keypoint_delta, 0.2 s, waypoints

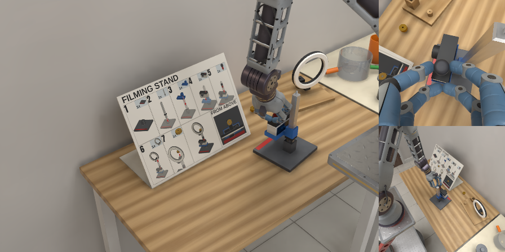R 243 864 1198, 29 83 48, 87 -2 -49, 21, tips 19 -18 145, 18 19 145, -18 8 142, -18 -7 142. Camera 1030, -1 60 80, 100 2 0

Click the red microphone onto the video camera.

R500500500486501508515500492t500491501i500507501m500512503r500487503
